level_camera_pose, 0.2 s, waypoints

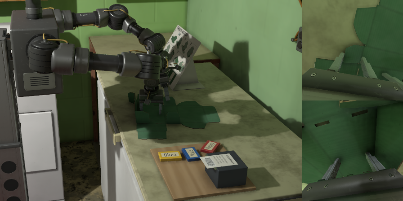R 11 853 1839, -1 95 30, -100 0 -3, 77. L 94 833 1983, 21 98 -5, 4 -6 -100, 51. Base. Camera 870, 1 40 92, 100 -1 0
R503713710499595530400500497077 L524708746521598495504494400051 B500500500

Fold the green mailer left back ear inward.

R503717710499595530400500496078 L524700736526596486503485401050
